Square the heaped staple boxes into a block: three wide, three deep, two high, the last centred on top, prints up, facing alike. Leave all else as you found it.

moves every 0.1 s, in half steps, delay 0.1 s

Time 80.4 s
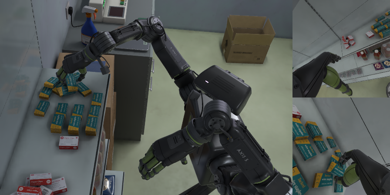C546 R448748508482597519406489467047t515516624i524578625m506577626r490540566l478539559e524725566 L529708388500600501598500520096t515512623i521394624m504394625r487393622l472396602e603711367

R497532508
R497526508t500505500i500495500m500494500
R499508506t500504500i500494500m500494500
Rt500504500i500495500m500494500
Rt500499500i500494500m500499499
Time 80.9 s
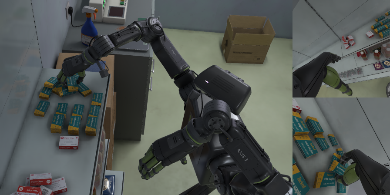C546 R447753509482597518406489467034t515520625i524570626m506570626r490540566l478539559e523727568 L529708388500600501598500520096t515512623i521394624m504394625r487393622l472396602e603711367

Rt500503500i499499500m500497499
R502496500t500508498i499498499m500496498r500500498l501500499
R502484498t501513497i499497498m500494498r500500497l501500497
R505472493500502500500i500496499
R514468474494510497500i500495499r500500497
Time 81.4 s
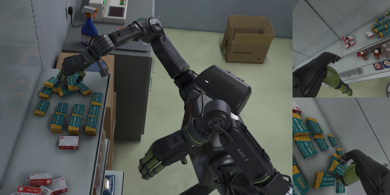C546 R447750508482597519406489467032t516522624i524569625m507569625r490540564l479539557e523726566 L529708389500600501598500520096t515512623i521394624m504394625r487393622l472396602e603711367

R521472450487520494500r500500497l500500498e498468457
R526484429483526490500m499494498l501500498e493466445
R527494419481530489500r500500497l501501498e490470438
R527502415481530489500r500500497l500501498e488476436
R527506421481528489500e490480440
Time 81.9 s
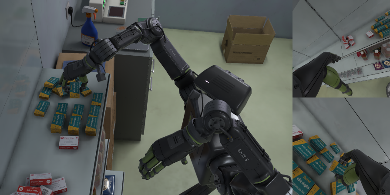C546 R453747489494600506401494491032t516522624i524569625m506569625r491540560l479540554e521718552 L529709388500600501598500520096t515512623i521394624m504394625r487393622l472396602e603711367

R522512438485522490500t500511498r500501497l500500498
R515516462489516494500
R510512483492510497500
Rr499501499l500501499
hold
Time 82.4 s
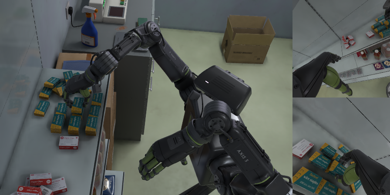C546 R456750479499600497400499505032t515522624i524569625m506569625r490541557l479540552e519716545 L529709388500600501598500520096t515512623i521394624m504394625r487393622l472396602e603711367

R501498504
Rr500502499l500501499
hold
R502506500500498502500
R502522498500496502500
R500528498498496502500
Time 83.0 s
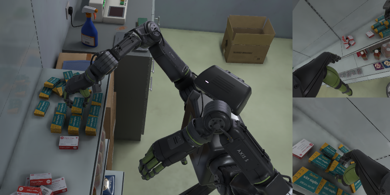C546 R456752478499600497400499504032t515522624i524569625m506569625r490543556l478542551e519717546 L529709388500600501598500520096t515512623i521394624m504394625r487393622l472396602e603711367

R500522500498498502500
R502510500
hold
hold
hold
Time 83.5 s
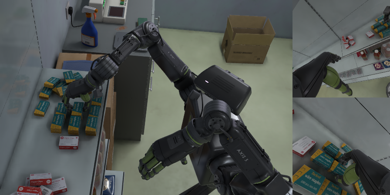C546 R456756478498600497400498502032t515522624i524569625m506569625r490543556l478542551e518718547 L529709388500600501598500520096t515512623i521394624m504394625r487393622l472396602e603711367

R502498502
Rt500505499i500497499m500497499
R502496502t500501500i500501500m500499500
Rt500498500i500502500m500502500
R504496503t500496500i500505500m500504500
R504488503t500494500i500507500m500509500r500499502l500499501
R504474503r500497503l501498505
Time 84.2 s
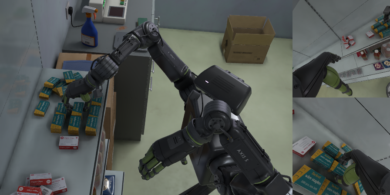C546 R456756478498600497400498502039t515518624i524573625m506572626r490543556l478542551e518718547 L529709388500600501598500520096t515512623i521394624m504394625r487393622l472396602e603711367

R501466506500506502500t500498500m500504500r500498506l500498504
R498468514501520508500r500499504l501498504e516480486
R493476523501530510500t500501500l500499504e518478484
R490484529501534510500r500500502l501499504
R486490532501534510500r500500502l500500503
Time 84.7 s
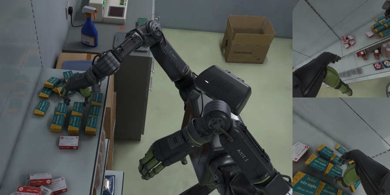C546 R455749481492600498402493518047t515516624i524577625m506578626r490541561l478539557e522714544 L529709388500600501598500520096t515512623i521394624m504394625r487393622l472396602e603711367

R486492532500534512500r500500502
R485494534501534510500r500500502l500500501
R487494535501534510500r500500502
R488494533501532510500r500500502
R486494530501532510500
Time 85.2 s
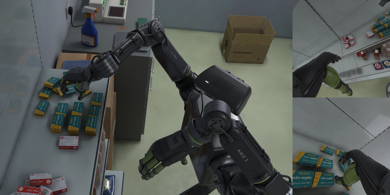C546 R450747490483599502414484548047t515516624i524577625m506578626r490541565l478539559e523712541 L529709388500600501598500520096t515512623i521394624m504394625r487393622l472396602e603711367

R486496532501534510500e503492478
R486500532500534512500
R486502530502532512500
R486506530503532510500
R488514527501532510500
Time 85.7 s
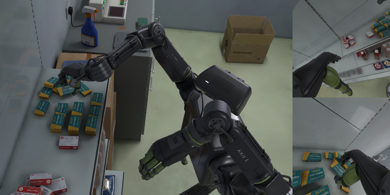C546 R445747498475596509434476572047t515516624i524577625m506578626r490541566l478539559e522712535 L529709388500600501598500520096t515512623i521394624m504394625r487393622l472396602e603711367

R491522519501532510500
R494520513501526508500
hold
hold
R504498503
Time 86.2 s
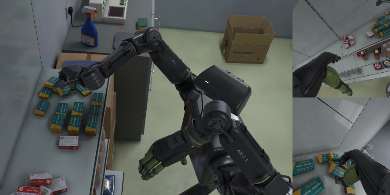C546 R443752502472595515452472583047t515516624i524577625m506578626r490541566l478539559e519713532 L529709388500600501598500520096t515512623i521394624m504394625r487393622l472396602e603711367

hold
hold
hold
R499500504
hold
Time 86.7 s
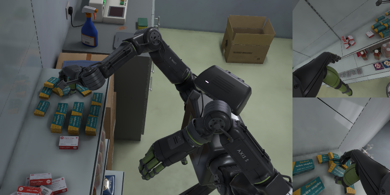C546 R443752502472595515452472583047t515516624i524577625m506578626r490541566l478539559e519713532 L529709388500600501598500520096t515512623i521394624m504394625r487393622l472396602e603711367

hold
hold
R495518505t500505500i500495500m500494499
R489536507500500502500e492508501
R491530507i500495500m500495500e494506499
R497510504t500504500i500495500m500496500
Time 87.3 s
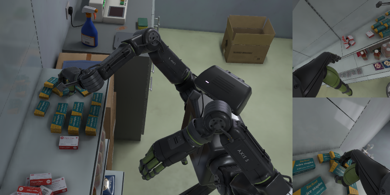C546 R441757502471594515452472583038t515520624i524573625m506573625r490541566l478539559e518714532 L529708388500600501598500520096t515512623i521394624m504394625r487393622l472396602e603711367

Ri500495500m500496500
Rt500499500i500495500m500495500
Rt500502500i499500500m500499500
R504496503t501508499i499499499m500499499r500500499l501501499
R504484503t501513498i499498499m500498499r500500497l501500497
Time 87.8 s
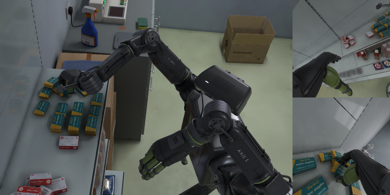C546 R441757502471594515452472583035t515519624i524569625m506569625r490541566l478539559e518715532 L529708388500600501598500520096t515512623i521394624m504394625r487393622l472396602e603711367

R506472499500498500500t501511498i500496499
R517468492501486496500i500494499m500494498r500500497l501500497
R528468484499474492500r500500497l501500497
R535474478499468490500t500509498
R538482475500466488500m500495499r500500497l500500498
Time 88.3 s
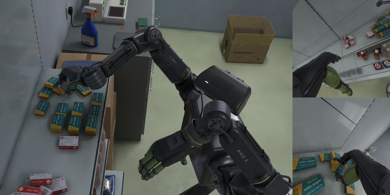C546 R445751499473596512441474576032t515522624i524570625m506570625r490540561l480539555e522712536 L529709388500600501598500520096t515512623i521394624m504394625r487393622l472396602e603711367

R538488473500466488500
R538490471498468488500r500501497l500501498
R540490471498468488500e515492520
R540490471500466488500
R540490473500468488500r499501498l500501499
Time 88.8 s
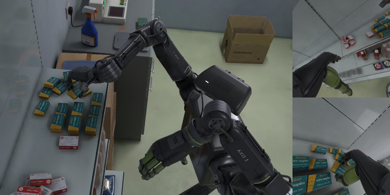C546 R454748491480598504420481557033t515522624i524569625m506570625r491541558l479540553e525710541 L529709388500600501598500520096t515512623i521394624m504394625r487393622l472396602e603711367

R540490473500468488500
R538490471500468488500
R538494471498466488500r500502499l500501499
R538498471498466488500
R538504473500468488500
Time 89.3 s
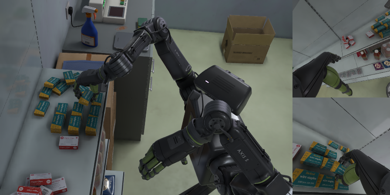C546 R466746482492600499404492526033t515522624i524569625m506570625r490543556l478541551e526711546 L529709388500600501598500520096t515512623i521394624m504394625r487393622l472396602e603711367

R529516480499470490500e496508512
R520526486499474492500
R511518495499484494500
hold
hold
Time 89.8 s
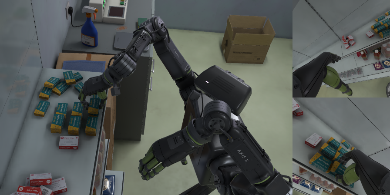C546 R472751477499600498400499505033t515522624i524569625m506570625r490543556l478542551e525713548 L529709388500600501598500520096t515512623i521394624m504394625r487393622l472396602e603711367

hold
hold
hold
R502514498502502500500
R503530494504504501500
R503528494
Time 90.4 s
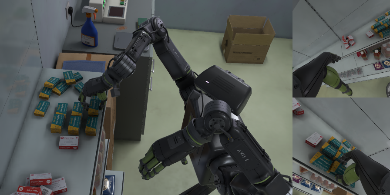C546 R472754476500600499400500506033t515522624i524569625m506570625r490543556l478542551e524714547 L529708388500600501598500520096t515512623i521394624m504394625r487393622l472396602e603711367

R502514498
R502504500
hold
hold
hold
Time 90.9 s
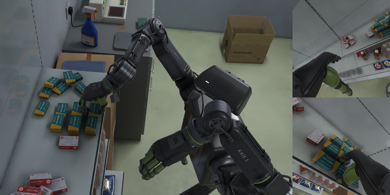C546 R472756476499600500400499506032t515522624i524569625m506570625r490543556l478542551e523714547 L529708388500600501598500520096t515512623i521394624m504394625r487393622l472396602e603711367

Rt501508499i499497500m500496499
R501498504t500503500i500499500m500499500
R501496504t500499500i500501500m500501500
R504494503t500497500i500503500m500503500
R504482503t500495500i500505500m500505500
R502468502t500494500i500507500m500507500r500498504l500499504
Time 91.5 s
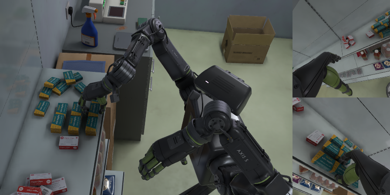C546 R472755476500600500400500506037t515519624i524572625m506572626r490543556l478542551e523714547 L529709388500600501598500520096t515512623i521394624m504394625r487393622l472396602e603711367

R487458504500502502500t500497500i500505500l500499503
R469458506500504502500r500498507l501498506e502492482
R442474511499506504500r500499504l500500503e491500479
R417494515499506504500r500500504l500500503e477512479
R405506518499506504500r500500502l500500502
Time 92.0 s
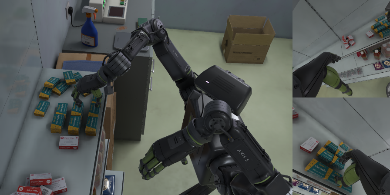C546 R462747477498600499400498509047t515516624i524577625m506578626r490541562l478540556e521714543 L529708388500600501598500520096t515512623i521394624m504394625r487393622l472396602e603710367

R403510517499506506500r500500502
R405510516499506506500r500500502
R409508516499504506500l500500501
R415508515499504506500r500499501e472524464
R424512512499506506500
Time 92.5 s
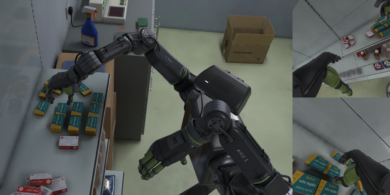C546 R436750482494600499401495514047t515516624i524577625m506578626r490541565l478540558e512721534 L529709388500600501598500520096t515512623i521394624m504394625r487393622l472396602e603711367

R444516509499504506500l501499501
R465520507499502504500
R483512506
hold
hold
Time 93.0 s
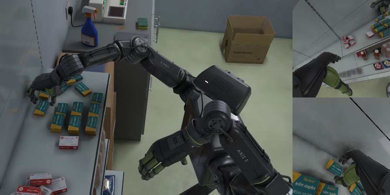C546 R424754483492600499402492517047t515516624i524577625m506578626r490540566l479539560e508725530 L529709388500600501598500520096t515512623i521394624m504394625r487393622l472396602e603711367

hold
hold
hold
R500516502498500502500t500505500i500495500m500494500
R498532500
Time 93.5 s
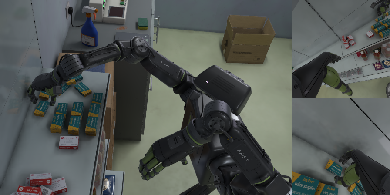C546 R424756483491600499402491517045t515516624i524576625m506577626r490540566l479539560e508725531 L529709388500600501598500520096t515512623i521394624m504394625r487393622l472396602e603710367

R500528502t500505500i500495500m500494500
Rt500504500i500495500m500494500
Rt500504500i500495500m500494500
Rt500501500i500495500m500494500
Rt500503499i499499499m500498499
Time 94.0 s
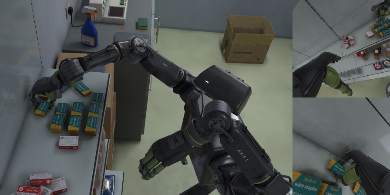C546 R423759483491600498402491517034t515520625i524569626m507569626r490540566l479539560e508727532 L529709388500600501598500520096t515512623i521394624m504394625r487393622l472396602e603710367

R502498502t500508498i499497499m500497498r500501498l500500498
R502488502t501512498i499497499m500497498r500500497
R506472503l501500497
R522452503500496500500i500495499m499495498r500500497
R540442501500492500500r500500497l501501497e523472511
R564450502500488500500t500509498r500500497e532466532
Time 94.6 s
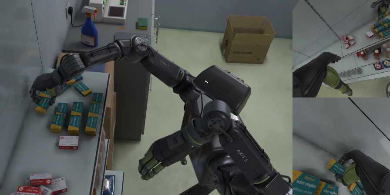C546 R427751483491600498401491514033t515522624i524570625m506569625r490540562l479539556e510723533 L528709388500600501598500520096t515512623i521394624m504394625r487393622l472396602e603710367

R582470503500486500500m500495499r500500497l500500498e534472551
R568498503500488500500t500510498r500500497l500500498e524486548
R540520503500492500500
R516522502500496498500
Rr499501498l500501498
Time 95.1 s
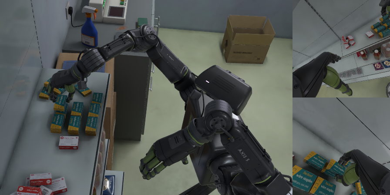C546 R441750483491600498401491505033t515522624i524570625m506569625r491540558l479540553e516720543 L529708388500600501598500520096t515512623i521394624m504394625r487393622l472396602e603711367

hold
hold
Rr500502499l500501499
hold
R503496504
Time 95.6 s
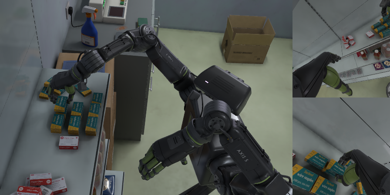C546 R441751483491600498400491505033t515522624i524570625m506569625r490542556l478541551e516720543 L529708388500600501598500520096t515512623i521394624m504394625r487393622l472396602e603711367

hold
R502496502
hold
hold
hold
R504512499496496501500
